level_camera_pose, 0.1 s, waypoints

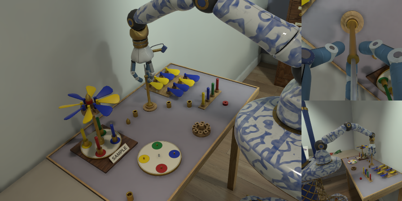R -84 606 992, 1 100 0, -32 0 -95, 24, tips 0 -20 147, 17 10 146, -17 10 146. Base. Camera 761, -6 59 81, 99 10 0
R479652498501600500468500405024t500500500i500500500m500500500 B500500500

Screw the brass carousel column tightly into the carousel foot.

R479652498501600500468500405019t500506500i496498500m504498500 B501499500
